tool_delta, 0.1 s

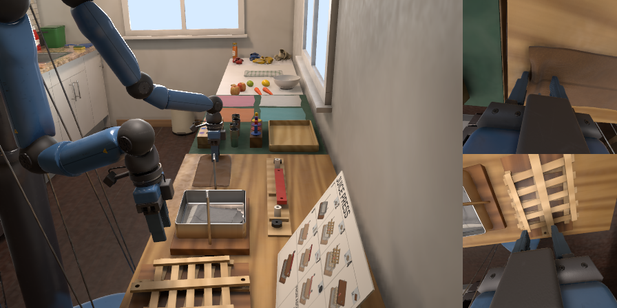R -170 516 783, 14 99 0, -3 0 -100, 46. L -84 695 1588, 0 100 -5, -5 -5 -100, 46. Base. Camera 709, -1 40 92, 100 3 0

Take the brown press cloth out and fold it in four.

R500501500 L499507503497500500490 B500500500
